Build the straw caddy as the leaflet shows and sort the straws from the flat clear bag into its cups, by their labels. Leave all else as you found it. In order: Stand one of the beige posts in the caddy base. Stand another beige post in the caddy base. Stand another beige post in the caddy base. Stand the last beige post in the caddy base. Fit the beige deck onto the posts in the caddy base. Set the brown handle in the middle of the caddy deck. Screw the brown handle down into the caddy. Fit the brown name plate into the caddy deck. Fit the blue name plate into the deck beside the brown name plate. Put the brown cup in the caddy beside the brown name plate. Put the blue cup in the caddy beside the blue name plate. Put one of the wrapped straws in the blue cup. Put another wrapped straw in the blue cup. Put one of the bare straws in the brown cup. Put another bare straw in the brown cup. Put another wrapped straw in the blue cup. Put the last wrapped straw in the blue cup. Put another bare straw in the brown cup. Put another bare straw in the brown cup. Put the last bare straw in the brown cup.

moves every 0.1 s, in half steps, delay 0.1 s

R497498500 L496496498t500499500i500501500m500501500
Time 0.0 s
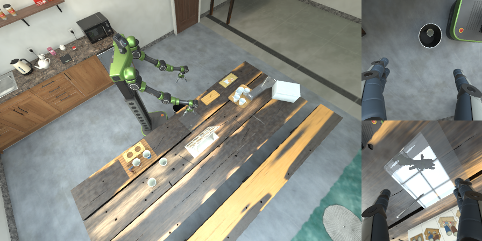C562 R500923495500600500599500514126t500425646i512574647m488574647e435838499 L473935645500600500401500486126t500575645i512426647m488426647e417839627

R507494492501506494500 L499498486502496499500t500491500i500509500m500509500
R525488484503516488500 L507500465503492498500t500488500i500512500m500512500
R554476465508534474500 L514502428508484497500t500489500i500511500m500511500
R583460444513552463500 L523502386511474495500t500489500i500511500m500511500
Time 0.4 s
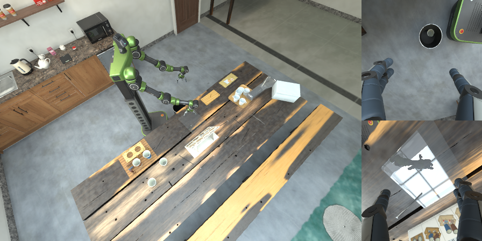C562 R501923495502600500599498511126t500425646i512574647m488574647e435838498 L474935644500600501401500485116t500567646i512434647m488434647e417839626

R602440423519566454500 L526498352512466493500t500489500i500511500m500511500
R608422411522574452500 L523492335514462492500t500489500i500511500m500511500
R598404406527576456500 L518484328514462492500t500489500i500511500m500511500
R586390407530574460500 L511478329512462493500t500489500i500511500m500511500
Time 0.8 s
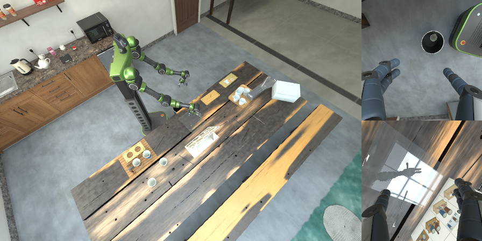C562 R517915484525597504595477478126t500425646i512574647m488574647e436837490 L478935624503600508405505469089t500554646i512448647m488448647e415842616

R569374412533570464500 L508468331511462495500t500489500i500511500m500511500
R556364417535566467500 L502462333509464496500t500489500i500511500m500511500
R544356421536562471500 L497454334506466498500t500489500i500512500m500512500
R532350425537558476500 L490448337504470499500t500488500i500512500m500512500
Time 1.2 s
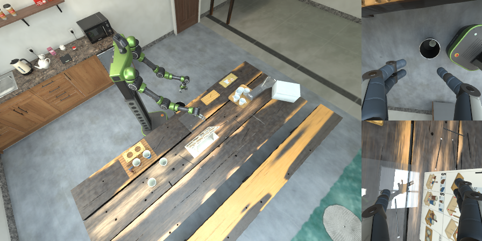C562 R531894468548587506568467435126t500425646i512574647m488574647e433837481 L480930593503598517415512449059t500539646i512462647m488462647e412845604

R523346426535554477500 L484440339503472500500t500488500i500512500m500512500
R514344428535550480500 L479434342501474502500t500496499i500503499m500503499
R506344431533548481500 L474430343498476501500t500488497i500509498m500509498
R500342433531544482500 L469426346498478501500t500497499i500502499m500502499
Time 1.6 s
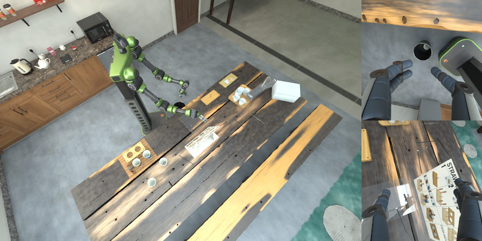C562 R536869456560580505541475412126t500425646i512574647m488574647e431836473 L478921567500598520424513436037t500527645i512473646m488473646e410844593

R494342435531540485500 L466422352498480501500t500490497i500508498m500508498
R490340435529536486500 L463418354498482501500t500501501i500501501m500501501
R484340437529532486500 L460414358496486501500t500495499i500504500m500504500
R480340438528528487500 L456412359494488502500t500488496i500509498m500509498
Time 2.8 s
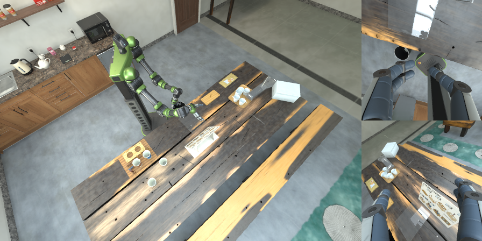C562 R526793426577564502492513401126t500425646i512574647m488574647e432819449 L456878499497599512437507422028t500523645i512478647m488478647e405836565

R452340451519524489500 L435394384486498495500
R450340452519524489500 L437396390485498496500
R450340452518524487500 L443410408486498495500
R449342453517524485500 L454430430488498497500
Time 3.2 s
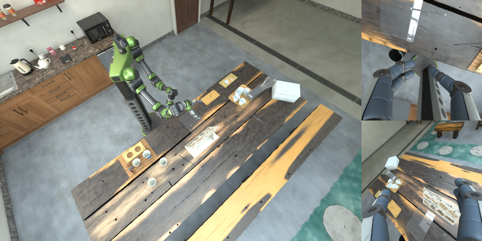C562 R519767417581559498480524405126t500425646i512574647m488574647e432808440 L446861480499600504438503421028t500523645i512478647m488478647e403831556

R450352459515520487500 L468456456
R454368464513518488500 L483476480
R463396473510514490500
R473426483506510491500
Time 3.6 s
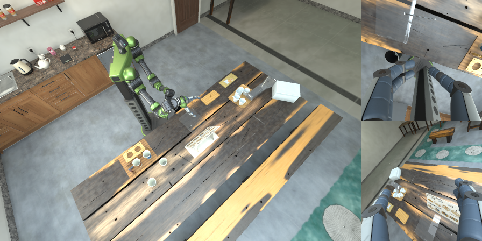C562 R512747411584554494472533410126t500425646i512574647m488574647e431795432 L441854473500600500439500421028t500523645i512478647m488478647e401828551

R481454491504506495500
R489476498502504496500
hold
hold
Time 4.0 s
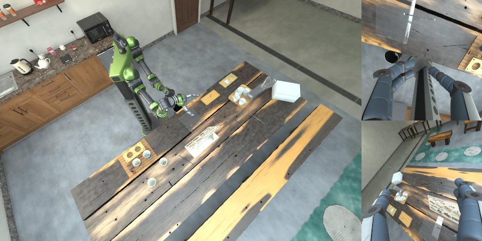C562 R509737408585551492470537412126t500425646i512574647m488574647e429790429 L441854473500600500439500421028t500523645i512478647m488478647e401828551

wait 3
R495496504 L495498504
R494496505 L494498505
R492496506
hold
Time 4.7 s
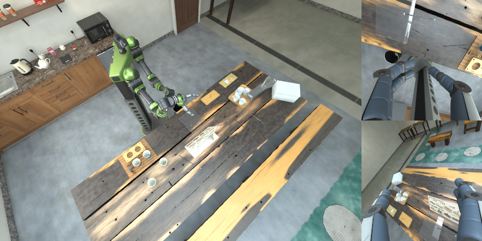C562 R509737408586551492469537412126t500425646i512574647m488574647e429790429 L441854473500600500439500421028t500523645i512478647m488478647e401828551

hold
hold
hold
B501500497
B503498490
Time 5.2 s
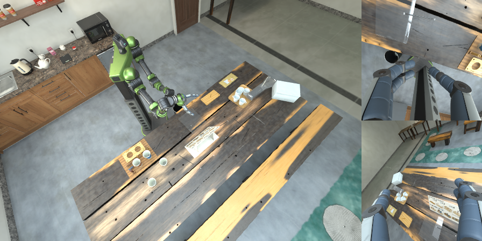C562 R508737408586551492469537412126t500425646i512574647m488574647e429790429 L441854473500600500439500421028t500523645i512478647m488478647e401828551

B507497480
B510495470
B514494460
B516492451
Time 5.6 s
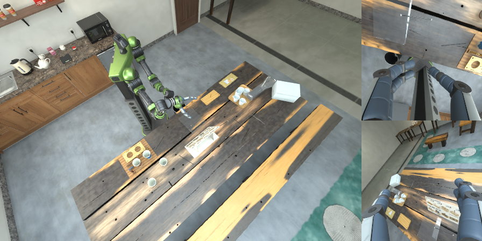C562 R503736400585551487465537414126t500425646i512574647m488574647e425790424 L439854468500600500435500424028t500523645i512478647m488478647e404828547

L498498501 B519490443
B521489436
R494496502 B523488430
B525487424
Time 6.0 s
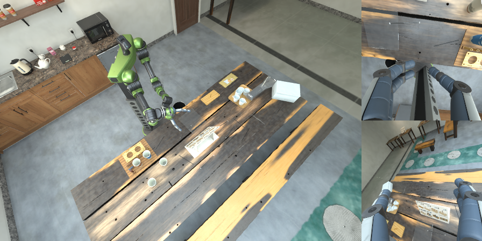C562 R486737373582551474452537421126t500425646i512574647m488574647e412790409 L433854450500600500424500435028t500523645i512478647m488478647e410828535

B526486420
B527486417
B528485415
B528485414
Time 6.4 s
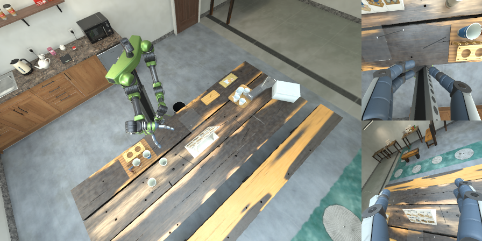C562 R453737341574551456435537433126t500425646i512574647m488574647e389790393 L419854428500600500411500454028t500523645i512478647m488478647e416828516

B528485415
B527485417
B526486420
B524487424
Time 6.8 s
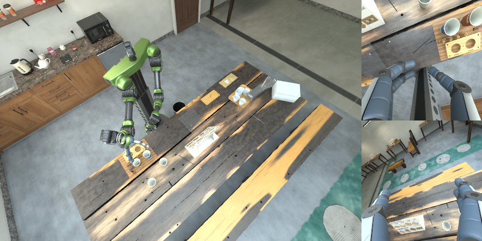C562 R410737315561551440421537451126t500425646i512574647m488574647e361790381 L399854408500600500403500477028t500523645i512478647m488478647e417828494

B523488429
B521489436
B519490443
B516492451
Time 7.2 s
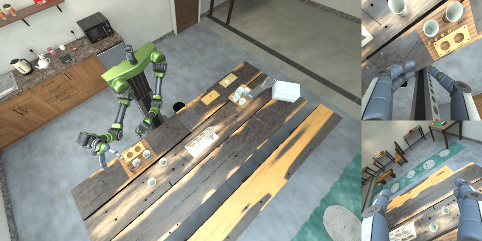C562 R370737302548551428413537468126t500425646i512574647m488574647e336790377 L378854396500600500400500497028t500523645i512478647m488478647e413828476

B514494460
B510495469
B507496479
B504498489
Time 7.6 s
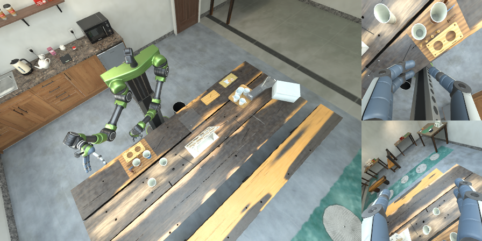C562 R348737299539551424410537478126t500425646i512574647m488574647e321790377 L366854391500600500400500508028t500523645i512478647m488478647e410828466

hold
hold
hold
R501500504 L501502504
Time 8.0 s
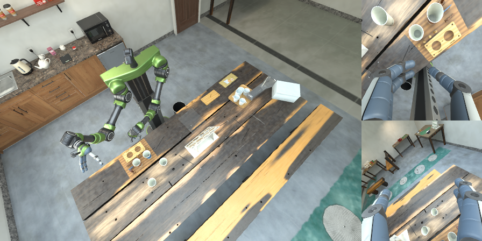C562 R342736299537551422409537481126t500425646i512574647m488574647e319790377 L363854390500600500401500511028t500523645i512478647m488478647e409828464

R498510504e500510500 L500508503e498504497
R497522502e500522500 L500520503e498516497
R498534504e500536500 L500534503e499532496
R501544504e500546500 L500546503e499544496
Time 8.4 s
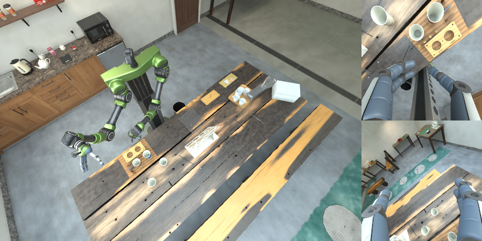C562 R342737299537551422409537481126t500425646i512574647m488574647e319792377 L363855390500600500401500511028t500523645i512478647m488478647e409829464

R502554506e500558500 L501558504e499552498
R502564506e501564502 L501564504e499554498
R502562506e501562502 L501562504e499554498
R501560504e501562502 L501562504e499554498
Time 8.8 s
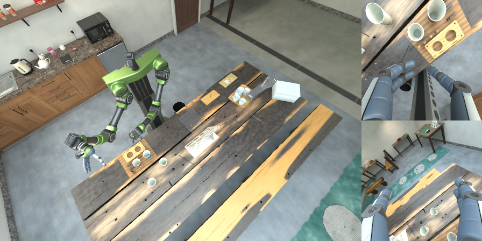C562 R342745299537551422409537481126t500425646i512574647m488574647e319800377 L363863390500600500401500511028t500523645i512478647m488478647e409838464

R501554504e500556500 L501556504e498552497
R501554504e500556500 L501554504e499552496
R501554504e500556500 L500554503e499552496
R501556504e500558500 L500556503e499552496
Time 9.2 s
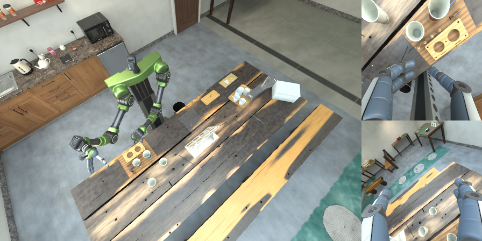C562 R342756299537551422409537481126t500425646i512574647m488574647e319810377 L363874390500600500401500511028t500523645i512478647m488478647e409847465

R501554504e500556500 L500554503e499552496
R501554504e500556500 L501554504e499552496
R501550504e500554500 L501552504e499552496
R499552506e500554500 L501554504e499552496
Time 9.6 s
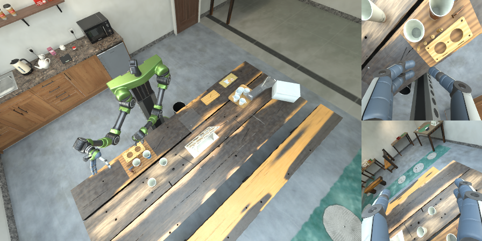C562 R342766298537551422409537481126t500425646i512574647m488574647e319819377 L363883390500600500401500511028t500523645i512478647m488478647e409856465

R499552506e500556500 L501554504e499552496
R501554504e500556500 L501556504e499552496
R501554504e500556500 L500554503e499552496
R501554504e500556500 L501554502e499552496
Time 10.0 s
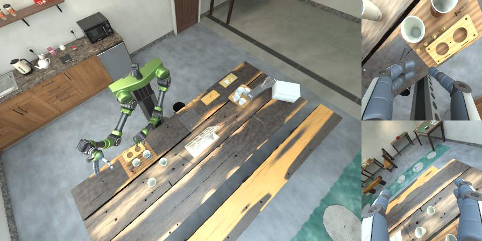C562 R342774299537551422409537481126t500425646i512574647m488574647e319828377 L363892390500600500401500511028t500523645i512478647m488478647e409865465

R501556504e500558500 L501556502e499552496
R501554504e500556500 L502556503e500552497
R501552504e500554500 L501554504e499550498
R501548504e500552500 L501550504e498548497
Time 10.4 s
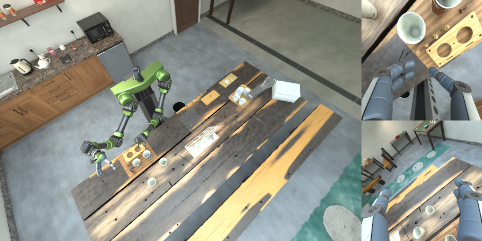C562 R342783299537551422409537481126t500425646i512574647m488574647e319837377 L363900390500600500401500511028t500523645i512478647m488478647e409874464

R501542504e499546498 L500544503e498546494
R501534504e498538497 L500534503e497542492
R501520504 L500520503
hold
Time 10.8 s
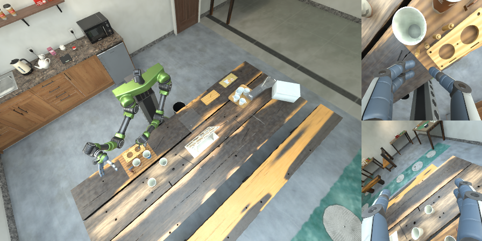C562 R342791298537551422409537481126t500425646i512574647m488574647e319845377 L363909390500600500401500511028t500523645i512478647m488478647e409882464

hold
hold
L504508502
L509516499
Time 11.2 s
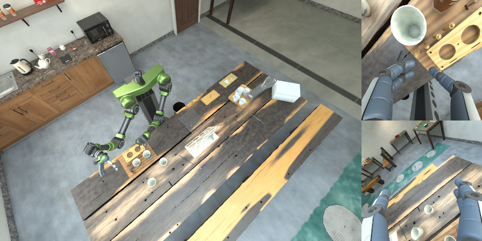C562 R342792299537551422409537481126t500425646i512574647m488574647e319846377 L363910390500600500401500511028t500523645i512478647m488478647e409884464

L510528497
L509536499
L506532501500498500500
L502524503
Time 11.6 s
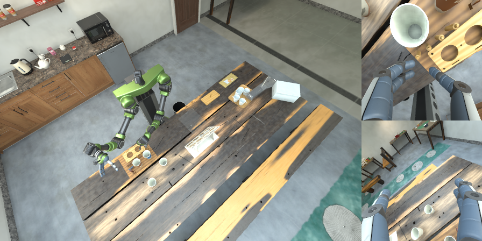C562 R342793298537551422409537481126t500425646i512574647m488574647e319846377 L364914389500600500401500511028t500523645i512478647m488478647e410885464

L501514504
hold
hold
hold
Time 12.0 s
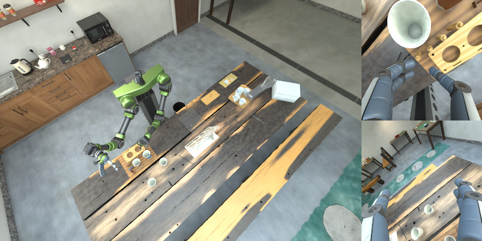C562 R342793299537551422409537481126t500425646i512574647m488574647e319846377 L365917389500600500401500510028t500523645i512478647m488478647e410886465

hold
hold
hold
L498498501
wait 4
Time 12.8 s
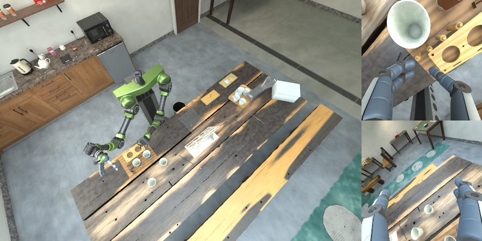C562 R342793299537551422409537481126t500425646i512574647m488574647e319846377 L364917389500600500401500510028t500523645i512478647m488478647e410886465

L505518504
L509540506
L514568509
L517584510
L513590508498502501500
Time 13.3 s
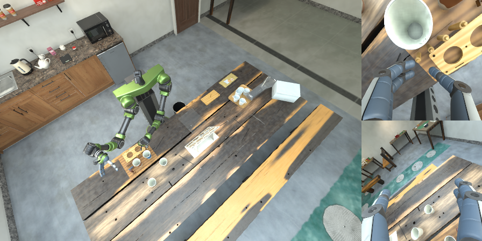C562 R342793299537551422409537481126t500425646i512574647m488574647e319846377 L365920389500600500401500510028t500523645i512478647m488478647e411888466

L509584506
L504564505
L502542503
hold
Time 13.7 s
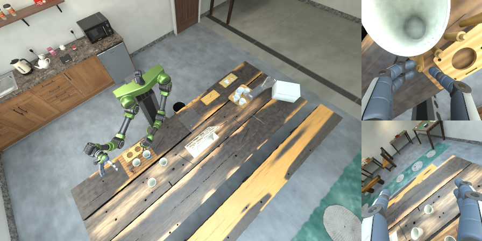C562 R342793299537551422409537481126t500425646i512574647m488574647e319846377 L367936390500600500401500511028t500523645i512478647m488478647e413891469

L500508503
hold
Lt500496500i500505500m500505500
Lt500495500
